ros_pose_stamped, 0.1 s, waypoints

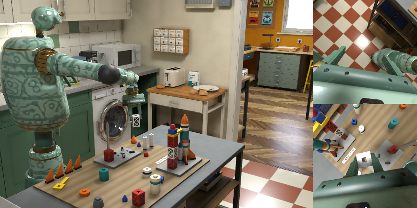R 420 -353 231, -7 -49 -87, -99 16 -1, 35. L 264 443 271, 43 -25 -87, -51 -86 0, 110. Base. Camera -161 -1854 759, 41 87 -27, 91 -42 0
right_pose: {position: {x: 0.4196, y: -0.3533, z: 0.2312}, orientation: {x: 0.626, y: -0.736, z: 0.172, w: 0.193}}
right_gripper: {position: 0.0350}
left_pose: {position: {x: 0.2645, y: 0.4427, z: 0.2706}, orientation: {x: 0.932, y: -0.253, z: 0.249, w: 0.066}}
left_gripper: {position: 0.1100}
base: {forward: 0.0000, left: 0.0000, turn_left: 0.000}

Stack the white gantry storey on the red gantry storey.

right_pose: {position: {x: 0.3754, y: -0.3524, z: 0.2647}, orientation: {x: 0.522, y: -0.813, z: 0.141, w: 0.217}}
right_gripper: {position: 0.0251}
left_pose: {position: {x: 0.2648, y: 0.4430, z: 0.2711}, orientation: {x: 0.934, y: -0.251, z: 0.245, w: 0.066}}
